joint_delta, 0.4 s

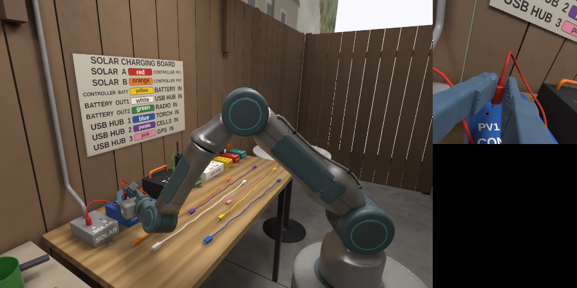R joints -37 41 108 51 -66 156, 692 282 112, 99 -14 -6, -14 -99 2, 11. Torso joints 26. Base. Camera -73 662 513, 64 -72 -27, -74 -67 0

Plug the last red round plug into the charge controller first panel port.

R504536466504489511489 B500500500
